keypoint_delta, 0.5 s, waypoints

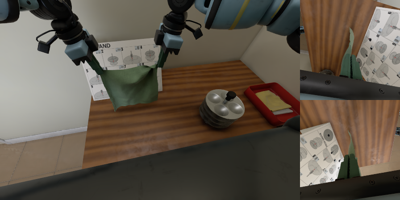R 41 284 389, -21 98 -3, 18 1 -98, 2. L -187 282 345, 21 98 5, -19 -1 98, 2. Base. Camera 567, 0 80 60, 100 0 0

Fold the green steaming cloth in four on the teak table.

R504524494499501504501501496 L499523493498501494496501503
